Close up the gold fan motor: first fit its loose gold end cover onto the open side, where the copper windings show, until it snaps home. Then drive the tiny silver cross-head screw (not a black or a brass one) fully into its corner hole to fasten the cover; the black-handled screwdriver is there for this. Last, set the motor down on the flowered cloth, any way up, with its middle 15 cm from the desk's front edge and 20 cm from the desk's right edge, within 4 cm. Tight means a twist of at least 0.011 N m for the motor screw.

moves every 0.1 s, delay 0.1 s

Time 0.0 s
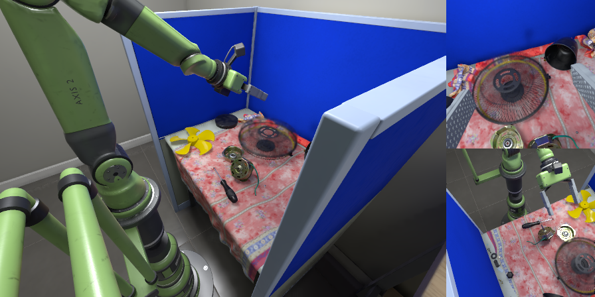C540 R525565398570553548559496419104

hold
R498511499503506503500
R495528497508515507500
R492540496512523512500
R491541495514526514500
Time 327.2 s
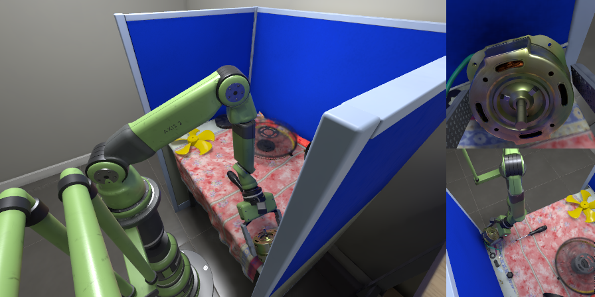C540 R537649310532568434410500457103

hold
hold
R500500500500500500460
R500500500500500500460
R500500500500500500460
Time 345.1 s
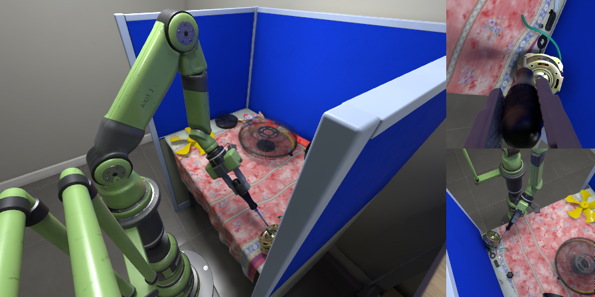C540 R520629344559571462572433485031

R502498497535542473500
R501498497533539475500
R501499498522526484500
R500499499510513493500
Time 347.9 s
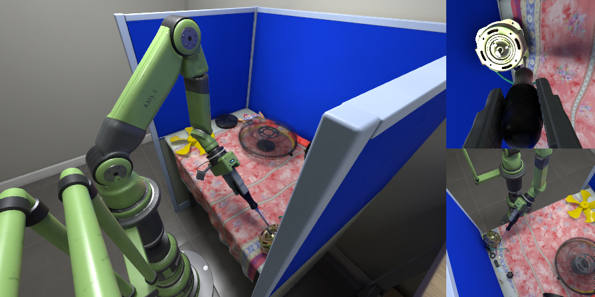C540 R518629341556567450459574553031

R499503501527532480500
R500502501518522487500
hold
hold
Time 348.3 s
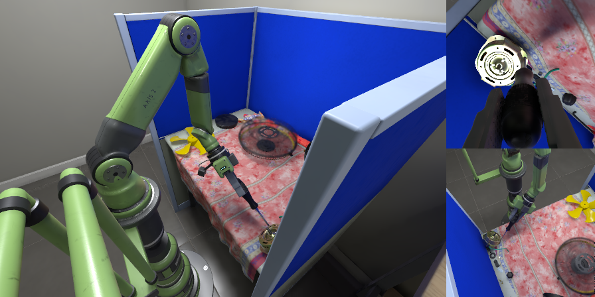C540 R518629341553570452503554584031

R500501499500501500500
hold
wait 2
R498498500
R495494503
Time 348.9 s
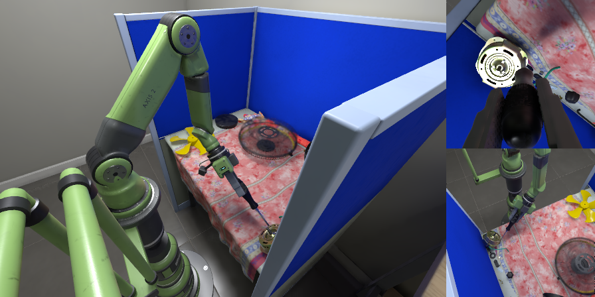C540 R518629341553570453506553585031

R490487508
R487483511
R490487509
R495494504
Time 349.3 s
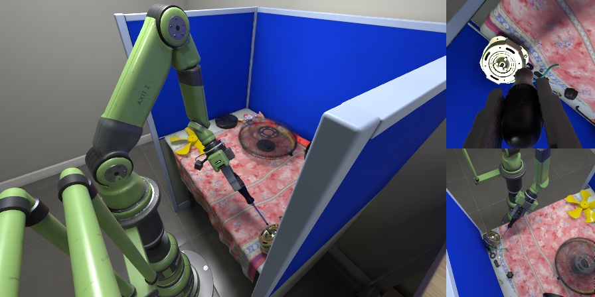C540 R514624344553570452506553585031

hold
hold
hold
R506504499496496504500
R510507497491492508500
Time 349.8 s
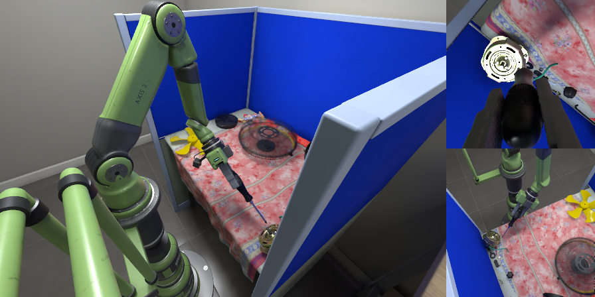C540 R513624345553570452506553584031

R511508495488488510500
R508506495488487510500
R505505496492491506500
R503503497
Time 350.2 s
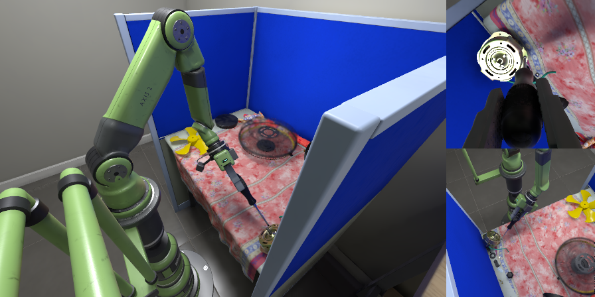C540 R517626343551570450488564576031

R501501498499499500500
hold
R500500500
hold
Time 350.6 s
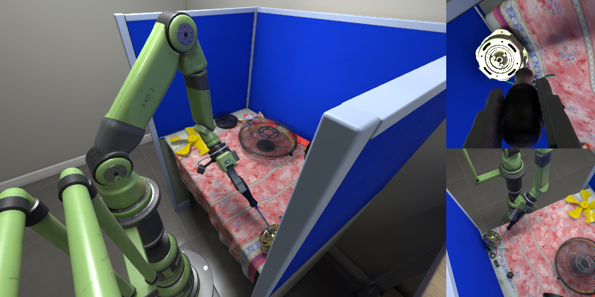C540 R518627342551569449483566573031

hold
R501501500
R501502500
R502503499502503498500
R502503499505506496500
R502503499509511493500
